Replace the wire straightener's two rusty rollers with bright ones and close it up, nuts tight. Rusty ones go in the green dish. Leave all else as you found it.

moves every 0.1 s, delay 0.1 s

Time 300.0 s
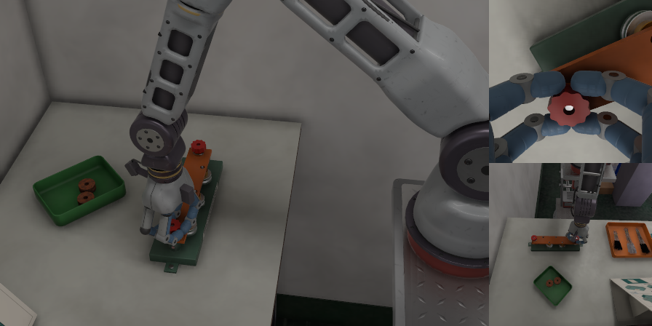C542 R463727458500600500561500579003t519489630i518508630m482507630r482493630e502578447

R500500500500532500500
R500500500500531500500t500510494
R500499500500530499500
R499499500500524499500
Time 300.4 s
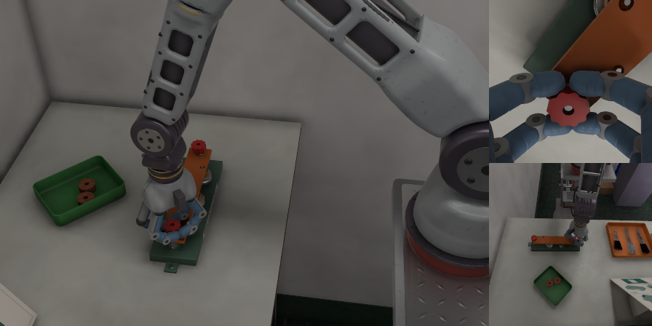C542 R463727457500600500589500546003t519489630i518507630m482507630r482495629e502578447

R499499500500517500500
R499499500500512500500r500511493
R499499501500512500500
R499499501500512500500
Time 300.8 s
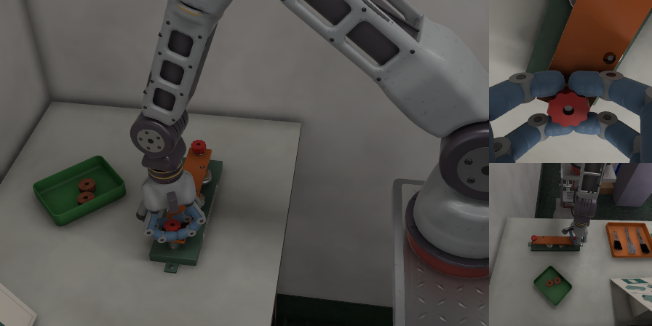C542 R463727457500600500596500526002t519489630i518507629m482507630r482496629e502578446

R499499501500512500500
R499499500500512500500
R499499500500512500500
R499499501500512500500
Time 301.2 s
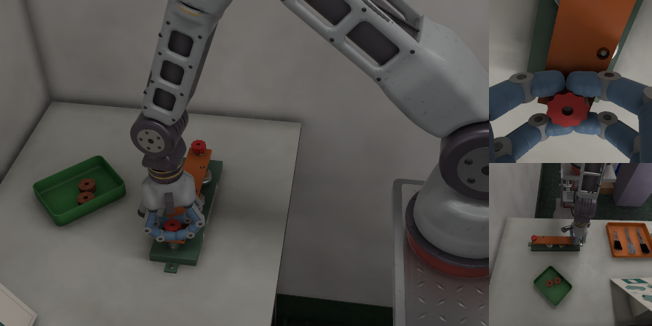C542 R463727457500600500599500512000t519489630i518505629m482507630r482496629e502578446

R499499501500513500500t499511494i500488492m500483490r500511492
R499499501500513500500
R499499501500512500500
R499499501500509500500
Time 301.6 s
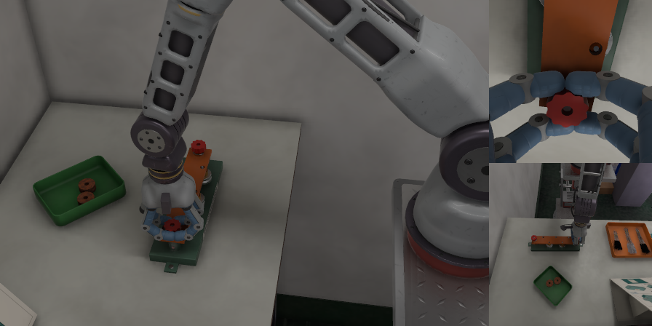C542 R464727457500600500600500498000t518488631i518504629m482507630r482497629e502578446

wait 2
Rt500512493m500483490
R499498501t500505496i500497496m500492494r500502496
Rt500493499i500513500m500509499r500486500
Rt500483500i500524501m500521500r500475501
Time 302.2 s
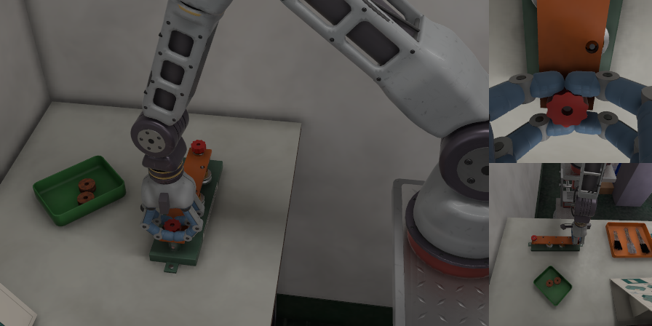C542 R464727457500600500600500494001t518487631i518505629m482508630r482497629e502578446

Rt500482502i500525502m500521501r500472502
Rt500485502i500518501r500471502
Rt500495501i500508500r500487500
R500498500i500502500r500497500
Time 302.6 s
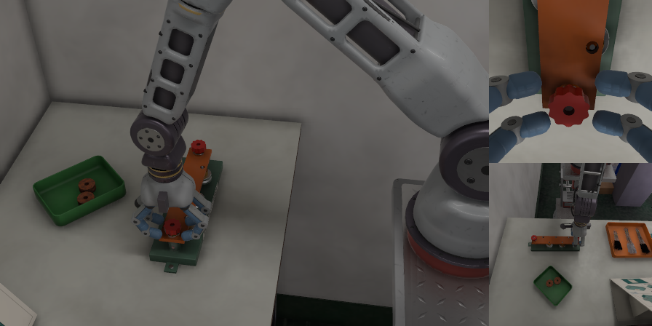C542 R463726458500600500600500492046t518468632i518530631m482528630r482469630e502578447

R500487500t500502499r500503500
R500474500t500502498i500499500
R500463499
R500457499
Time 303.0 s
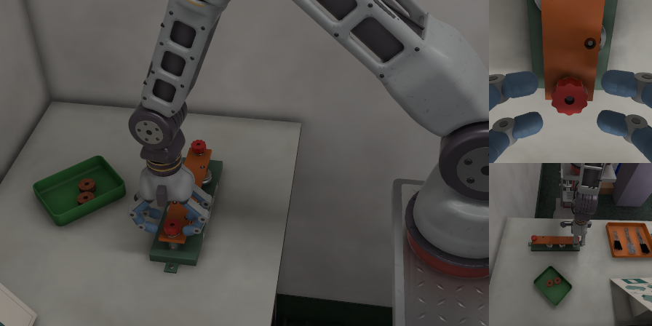C542 R463719458500600500600500492045t518469631i518530630m482530631r482469630e508572445

R500455500
R500458500
R500467500
R500476500
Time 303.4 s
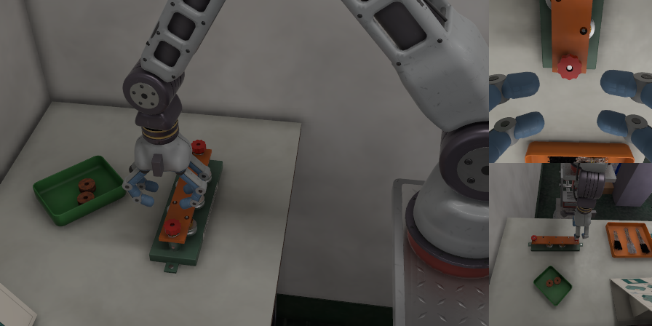C542 R463701458500600500600500492044t518470630i518530630m482530631r482470630e519562442

R500487500
hold
hold
hold
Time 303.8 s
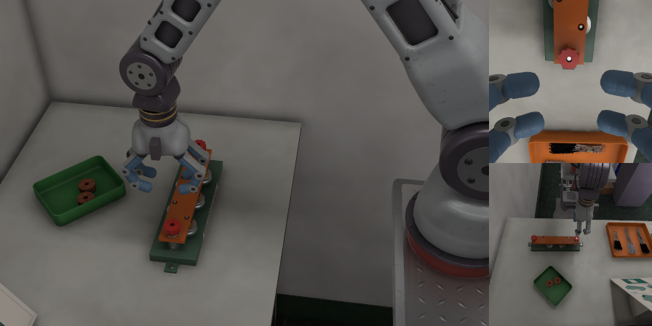C542 R463696458500600500600500492044t518470630i518530630m482530631r482470630e521560441

hold
hold
hold
hold
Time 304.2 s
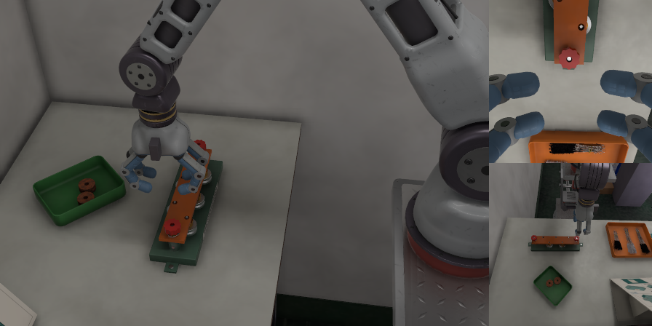C542 R463696458500600500600500492044t518470630i518530630m482530631r482470630e521560441

hold
hold
hold
hold
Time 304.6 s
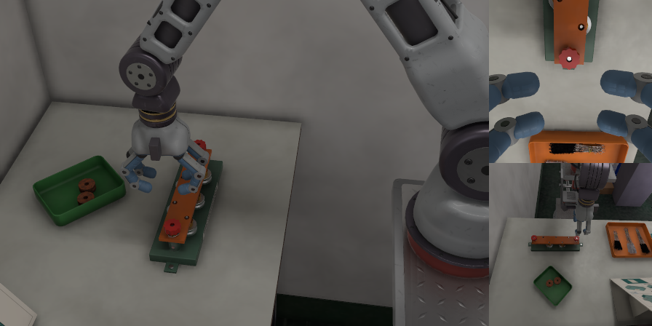C542 R463696458500600500600500492044t518470630i518530630m482530631r482470630e521560441

done
